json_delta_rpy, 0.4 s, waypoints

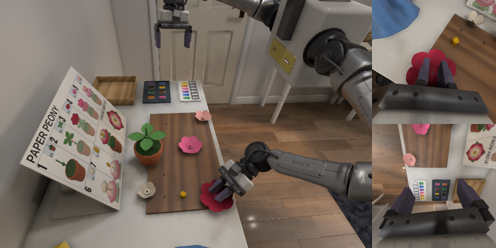R 533 50 1156, 4 19 -98, 97 22 8, 94. L 413 463 856, 75 34 -57, 41 -91 0, 22. Camera 559 772 1441, -9 -73 -68, -100 8 4

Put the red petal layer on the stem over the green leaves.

{"right": {"position": {"x": 0.0, "y": -0.1, "z": 0.1}}, "left": {"position": {"x": 0.3, "y": -1.0, "z": 9.0}, "rotation": {"roll": 0.0, "pitch": 0.1, "yaw": 0.0}, "grip": 0.13}}
